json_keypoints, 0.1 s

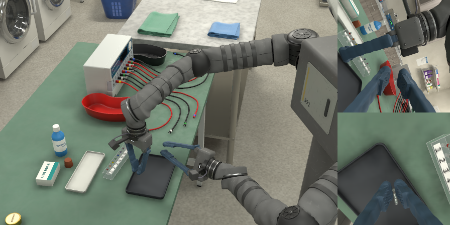R 659 -125 50, 2 2 -100, 60 -80 0, 4. L 563 -100 140, 67 -74 0, -37 -33 87, 13. Camera 819 1003 1130, -19 -78 -60, -97 24 -2
{"right": {"points": [656.0, -126.9, 169.7, 651.7, -115.3, 49.7, 666.3, -134.8, 49.7]}, "left": {"points": [482.9, -11.1, 139.2, 557.3, -105.6, 153.8, 569.4, -94.7, 125.4]}}

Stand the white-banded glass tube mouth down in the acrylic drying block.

{"right": {"points": [638.8, -152.3, 217.1, 649.1, -127.9, 99.3, 665.1, -147.9, 99.4]}, "left": {"points": [499.5, -30.7, 140.0, 573.9, -125.2, 154.2, 586.0, -114.3, 125.8]}}
